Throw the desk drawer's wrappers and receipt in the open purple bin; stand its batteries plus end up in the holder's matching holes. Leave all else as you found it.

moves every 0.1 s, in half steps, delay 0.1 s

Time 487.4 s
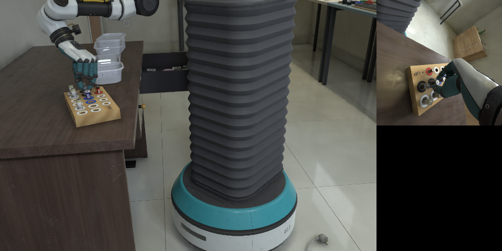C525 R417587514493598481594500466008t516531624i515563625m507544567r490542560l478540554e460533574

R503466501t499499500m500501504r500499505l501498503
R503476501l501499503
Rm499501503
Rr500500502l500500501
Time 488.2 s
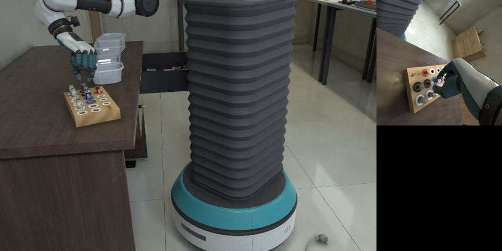C525 R417580514493598481594500466005t515532624i516561626m506544573r490541566l479539559e460533574

R515450513502508499500t500505500i501494500
R537470538509524491500t500501500i500498500
R561502567518538486500t500504498i501494498m500500499r500500499
R576522586520544487500t500502500i500499500m499500500r499500500
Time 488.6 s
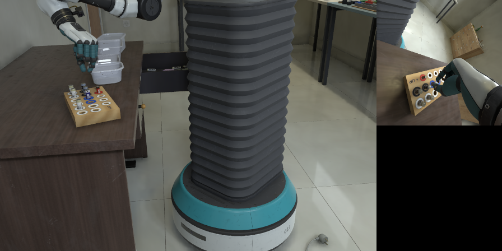C525 R425576523496599489587498450000t515537623i516555625m506544574r490541566l479539559e464541582

R581532597522546490500t500503499i500496499m500500499
R584536603524542494500t500506498i501494498m500500498r500500498l500501498
R580538611526538499500t500498500i500501500m500500501r501500500l500500501
R576538615528534505500t500501500i500499500m500500501l500500501
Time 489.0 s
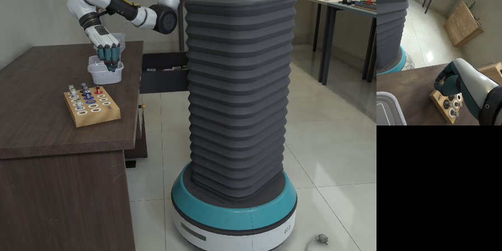C525 R438583541498600503572504431000t515539623i517553624m506544573r490541565l478539558e477555602

R568538623529530511500t500505499i500495499m500500498r500500498l501500499
R557536628531526515500t501509498i502491497
R549536634532520518500t499498501i499504501m500500501r500500501l500500501
R539534636534512522500m500500502r500500502l500500502
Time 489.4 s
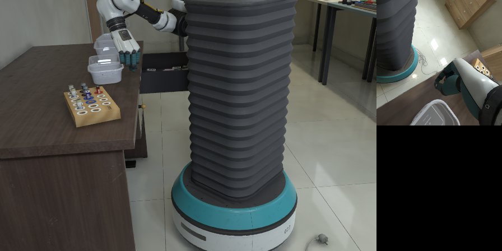C525 R451591570489596526555528421000t515539623i517554625m506544573r490540565l479539559e493560623

R534532638537502523500t500497501m500500502
R526530640538494522500m500500501r500500501
R522528641541484519500
R518526643544474515500
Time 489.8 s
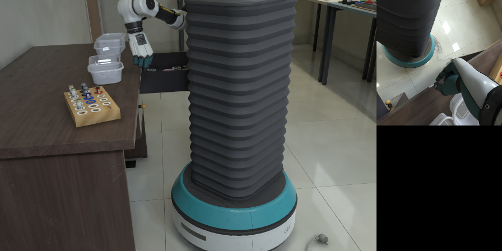C525 R455597595476586545553551432000t515537624i516556625m506544574r490540566l479539560e507558639

R516524642546466510500
R511524642549458506500
R508522639550452499500
R506522640554446493500
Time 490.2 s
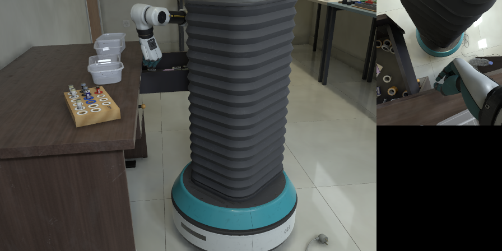C525 R456601624458567561563570466000t515537624i516556625m506544574r490540566l479539560e516552652

R502522637554442489500
R502524635554436483500
R498526632554432478500
R497530629554430474500
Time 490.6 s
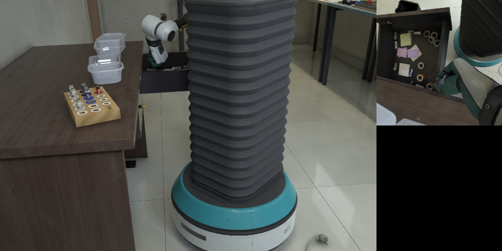C525 R456605654436549559573563526000t515537624i516556625m506544574r490540566l479539560e522545662

R495538625550428471500
R495544621547428468500
R494552619543424463500
R494558613537422461500
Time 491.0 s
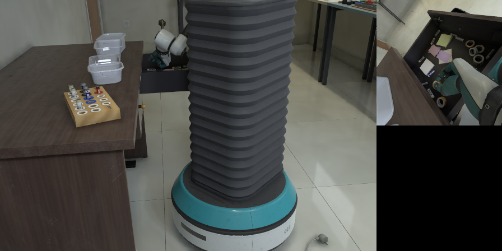C525 R454614677422550539558533575000t515537624i516556625m506544574r490540566l479539560e525537671

R497560606530422460500
R500560597527424457500
R503552584521430458500
R503542569518440461500
